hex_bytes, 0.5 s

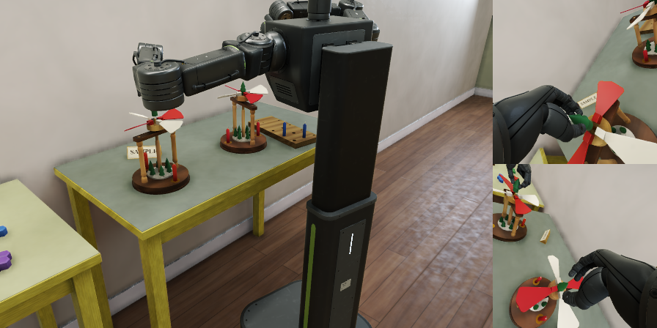R 25 319 1538, 0 100 0, -97 0 26, 25, tips 13 20 104, 20 58 105, 5 59 105, -9 33 55, -18 33 49. L -301 397 1255, -1 100 1, 39 1 -92, 12, tips 13 -26 104, 20 -50 105, 6 -51 105, -9 -36 47, -18 -35 42. Base. Camera 1521, 0 44 90, 100 0 0

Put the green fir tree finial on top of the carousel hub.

8027FD7FF800800800AE58008008008008008008008008008008008008008008007FF80A89A8277D1800FFF800800800800800800800800800800800800800800800800800800
